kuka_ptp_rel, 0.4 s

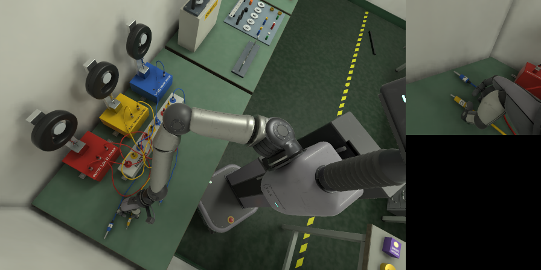R joints 97 40 34 96 9 38 -11, 569 -176 19, 32 42 -85, 80 -60 0, 8, tips 15 25 90, 15 54 91, 5 36 62, -9 34 55. Torso joints 815. Base. Camera 428 -128 891, -31 -24 -92, -86 48 17

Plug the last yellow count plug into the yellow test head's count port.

PTP_REL {A1 -3.51, A2 -2.61, A3 1.45, A4 -3.71, A5 0.81, A6 0.95, A7 1.39}
GRIP(9.4)
